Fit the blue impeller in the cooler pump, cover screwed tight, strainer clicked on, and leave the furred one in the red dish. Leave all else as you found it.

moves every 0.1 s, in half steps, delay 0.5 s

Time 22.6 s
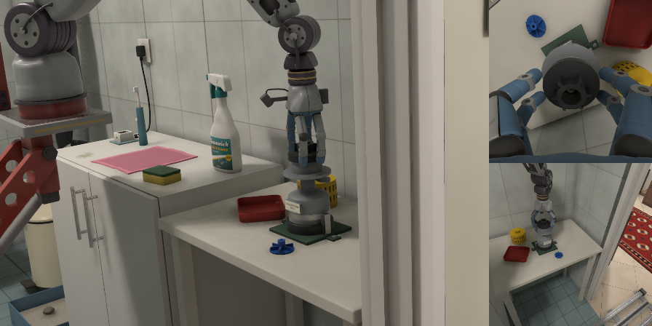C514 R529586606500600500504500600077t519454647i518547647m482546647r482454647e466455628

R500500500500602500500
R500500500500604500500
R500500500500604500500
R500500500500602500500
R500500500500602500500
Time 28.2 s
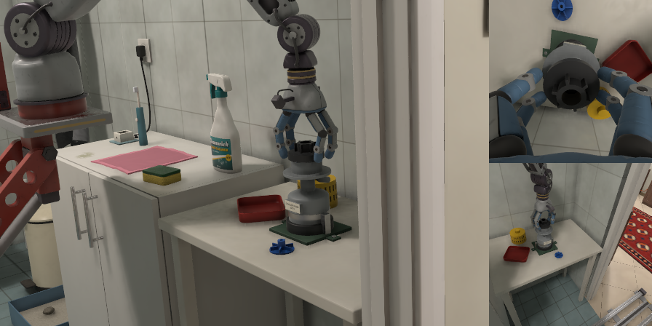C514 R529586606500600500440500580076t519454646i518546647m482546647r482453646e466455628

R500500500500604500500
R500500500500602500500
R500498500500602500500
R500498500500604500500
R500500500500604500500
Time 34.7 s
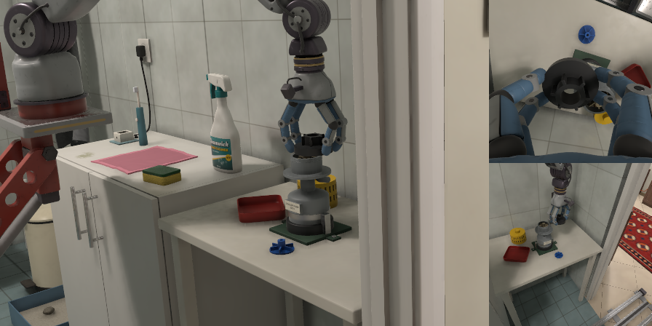C514 R532579580500600501421500562062t519461646i518539646m482539646r482461646e464460615

R505596473500504500500i502445475m502445475r502554475
R501598487i502445475m502445475r502554475
R501598494i502445475m502445475r502554475
R502592499i502445475m502445475r502554475
R500578500i502445475m502445475r502554475
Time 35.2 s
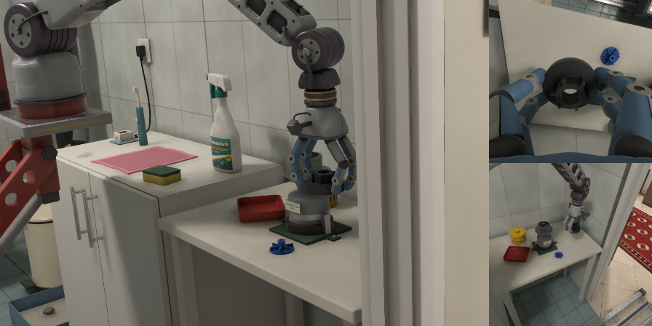C514 R534596560500600501427500568062t519461646i518539646m482539646r482461646e467481603

R500562500i502445475m502445475r502554475
R500544500i502445475m502445475r502554475
R501530502i502445475m502445475r502554475
R501514502i502445475m502445475r502554475
Ri502445475m502445475r502554476
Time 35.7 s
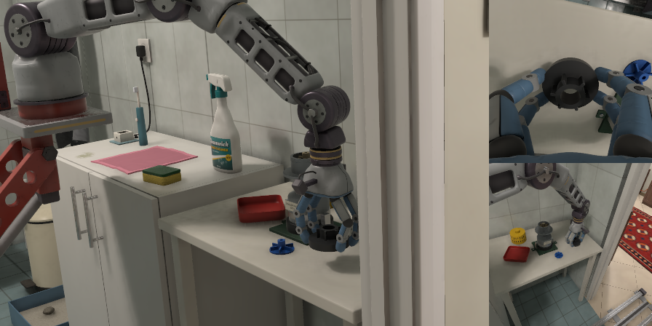C514 R534621559500600501428499569062t519461646i518539646m482539646r482461646e470502600

Ri502445475m502445475r502554476
Ri502445475m502445475r502554476
Rt499531492i502456485m502456485r502543485
R500504500500502500500t500511499i501484498m501484498r501516498
R500502500500504500500t500499500i500500501m500500501r500500501
R498502501
Ri500500499m500500499r500500499
Rt500500499i500500499m500500499r500500499
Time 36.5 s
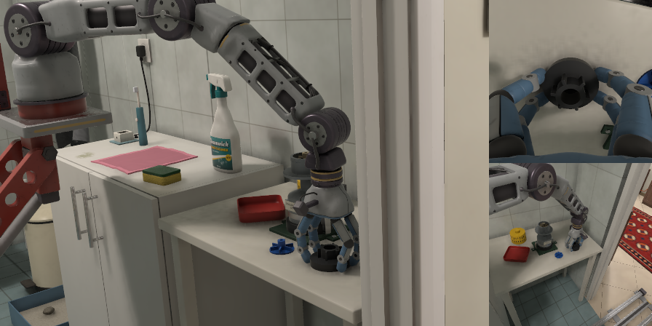C514 R534627559500600500428500569062t519461646i518539646m482539646r482461646e471508600

R498498501t500498500i500502500m500502500r500498500
R498480501t500494500i500506500m500506500r500494500
R500460500t499493501i500507501m500507501r500493501
R502450499t499496501i500504500m500504500r500496500
R500456500t499500500i500501500m500501500r500499500
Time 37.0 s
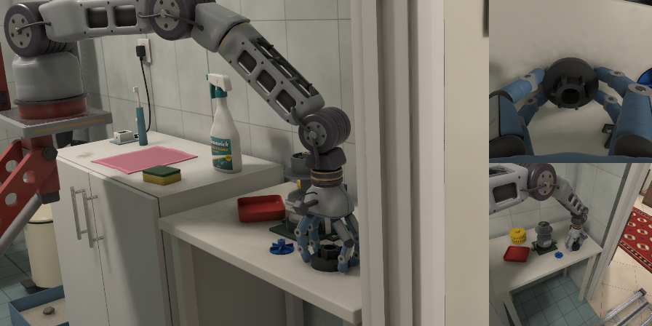C514 R534627559500600500429500570067t519458646i518542646m482542646r482458646e471507600

R500472500t500501500i500499500
hold
hold
hold
R501474502499512498500t500503500i500497500m500497500r500504500
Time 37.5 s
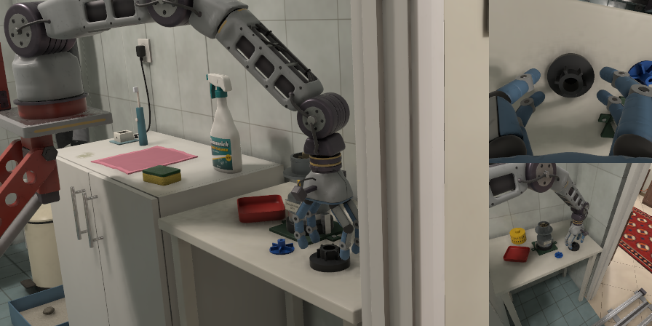C514 R534618559500600500429500570080t518452646i518548647m482548647r482452646e470499600

R499448503497524495500t500507500i500493500m500493500r500508500
R499432506497530495500t500510500i500490500m500490500r500510500
R498432511497534495500t500511500i500489500m500489500r500511500
R498432515498536494500t500511500i500489500m500489500r500511500
R498434520498536494500t500511500i500489500m500488500r500512500
R500440526498534494500t500511500i500488500m500488500r500512500
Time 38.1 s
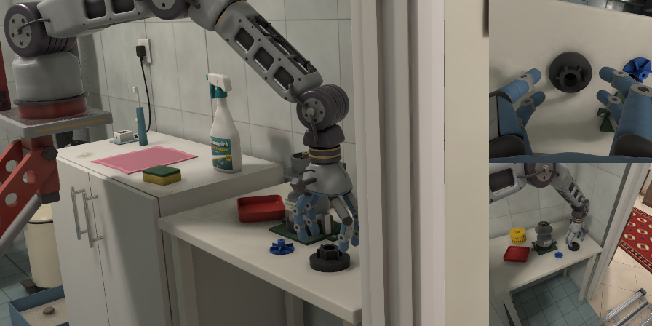C514 R534613559501600500433501575075t519454646i518546647m482546647r482455646e469492601

R498442534500534493500t500511500i500488500m500488500r500511500
R498448542500534493500t500509498i500486497m500487497r500513497
R499452550502534492500t500500501i500499500m500499500r500500501
R498456560502534492500t500500501i500500501m500500501r500500501
R496458569501534490500t500508498i500488497m500489497r500511497
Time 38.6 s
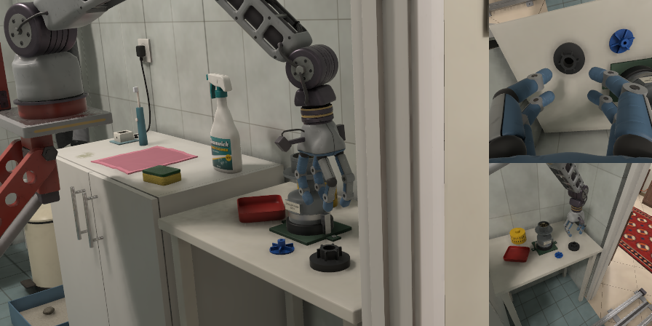C514 R534595563506600496461506592042t519472646i518530647m482529647r482471646e466473606

R497460578502532489500t500522491i500470486m500470486r500530486
R496460583505532490500t500499500i500502500m500502500r500498500
R496464588505530490500
R496470588505530490500m500513505r500487505
R496486573506530491500
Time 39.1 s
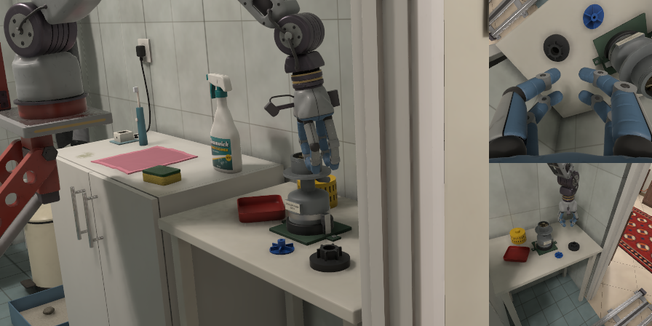C514 R534581576513599493493508599024t519480647i518520647m482520647r482480647e461456616

R498506553506526491500
R499530532504516495500
R499542513
R499532503
R500510500
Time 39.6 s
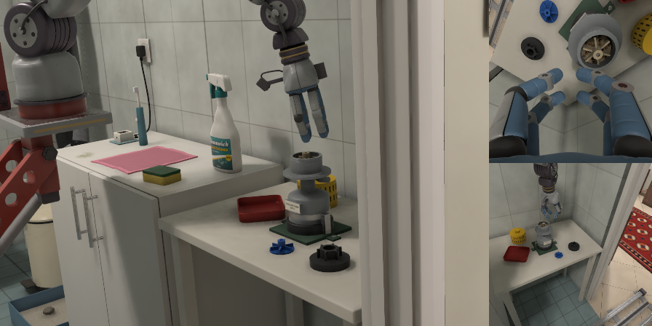C514 R533572599521597492523503597021t519481646i518518646m482518646r482482646e457443629

hold
hold
R501504502500486500500
R502508503500472500500
R502510503501468502500
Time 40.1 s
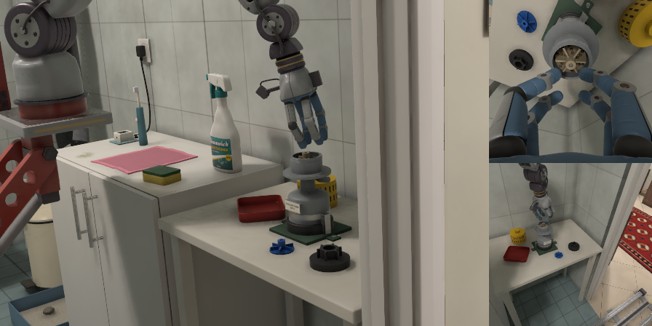C514 R532578605523597492533500594022t519481646i518519646m482519647r482481647e460446630

R502510503501470502500
R500510504500470500500
R500510504499470498500
R502514503502474499500
R502516503502480499500
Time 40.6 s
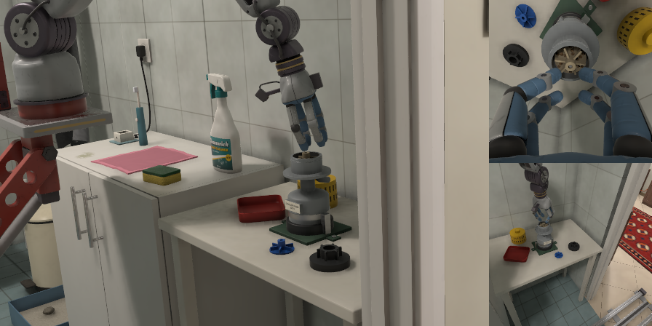C514 R533580606523597496517500599022t519481646i518519646m482519647r482481647e460447629

R501516502
R498514501500496500500
hold
hold
R500502500i500501501
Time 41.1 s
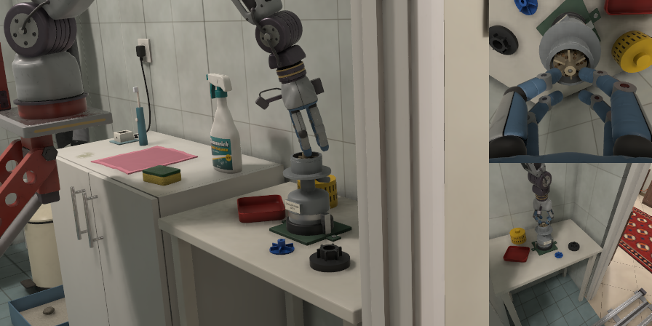C514 R533583607524597502492500600022t519481646i518519646m482519647r482481647e462449627

hold
Rt500501500i500500501m500498500r500502500
R500502500500502500500t500504500i500501500m500495500r500505500
R500502500500504500500
Rt500504500m500495500r500505500
R501502502t500504500m500495500r500505500
Rt500504500m500495500r500505500
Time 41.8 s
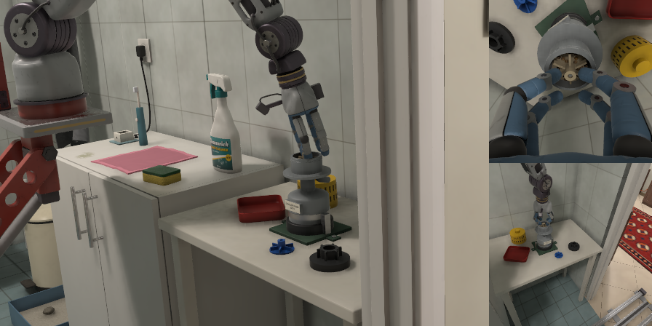C514 R533585607524597503490500600022t519481646i518518646m482519647r482481647e462450627

Rt500499500m500495500r500505500
Rt500499500m500495500r500505500
Rm500495500r500505500
Rt500501500m500499500r500501500
Rt500511496i500488496m500487493r500513493
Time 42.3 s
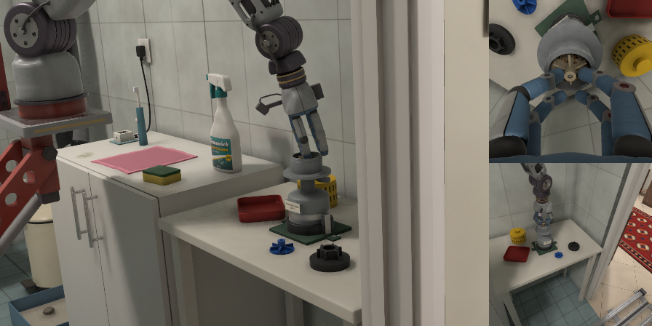C514 R533585607524597502492499600017t519485647i518518646m482512647r482488647e462450627

Rt500520491i500475489m500475485r500525485
Rt500525486i500467482m500468478r500532478
Rt500524487i500470483m500469479
Ri500471484r500530480
R501494502
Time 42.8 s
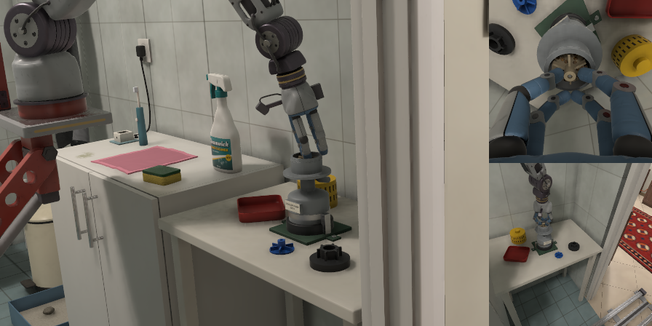C514 R533585607524597502492499600017t519485647i518518646m482507647r482493647e462450627

R500488500
R500482500
R500476500
R503476501
R503476501
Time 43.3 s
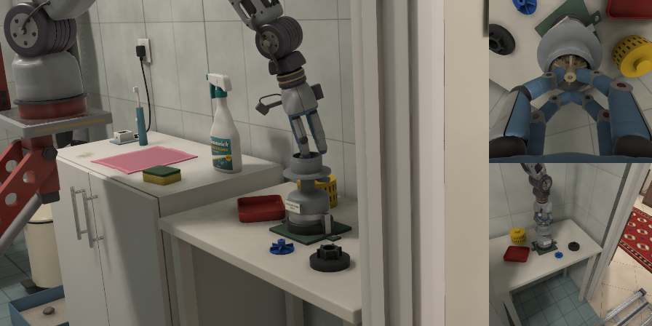C514 R533585607524597502492500600010t520487646i518513645m482506645r482496645e462450627

R500470500
R500470500
R500478500
R500486500
R500494500
